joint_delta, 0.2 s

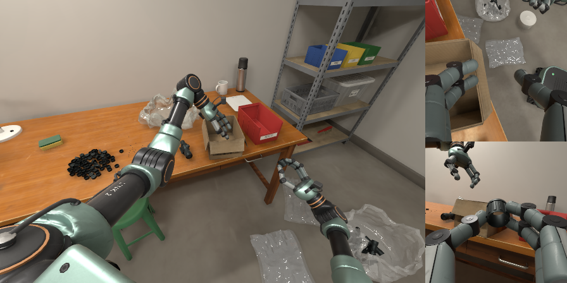R joints 34 -1 37 119 -73 -40, 667 -28 859, 42 84 36, 84 -50 19, 21, tips 0 -19 145, 12 20 147, -12 18 147. L joints 58 15 59 50 -108 29, 675 226 943, 14 -61 -78, -94 -33 9, 47, tips 0 33 146, 12 -31 147, -12 -32 147. Torso joints 602. Head 25 40. Camera 132 36 1373, 69 32 -65, 42 -91 0

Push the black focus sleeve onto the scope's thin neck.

R500500501500500500485t500525488i500477490m500479491 L484528537479483410501t500501499i500501500m500500500
